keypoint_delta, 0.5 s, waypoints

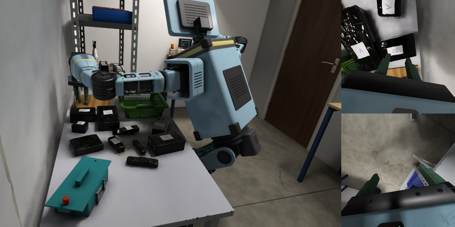R 211 367 1722, 0 100 0, -59 0 -81, 110. L -423 472 1115, 1 100 0, -99 1 17, 40. Base. Camera 1343, 4 41 91, 99 -11 0

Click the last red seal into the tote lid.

R500500500500501500500500500 L457503654499499500499499498 B501499500
